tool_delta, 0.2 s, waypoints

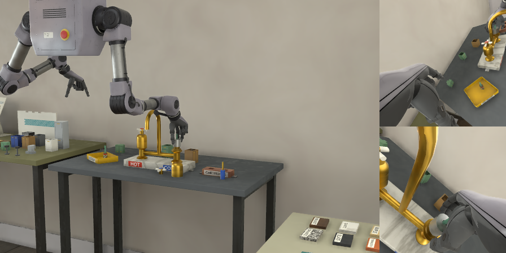R -67 414 2389, 0 100 0, 37 0 93, 65, tips 15 7 124, 24 87 125, 5 87 126, -11 40 66, -27 38 59. L -614 203 2626, 0 100 0, -85 0 -53, 71, tips 15 12 123, 26 -105 125, 5 -44 74, -11 -40 66, -27 -38 59. Base. Camera 561, 0 14 99, 100 0 0

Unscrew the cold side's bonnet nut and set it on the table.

R500500503500500500499t500500500i500500500m500501500r500500500l500500500 L500500500t500501500i500500500m500500500r500500500l500500500
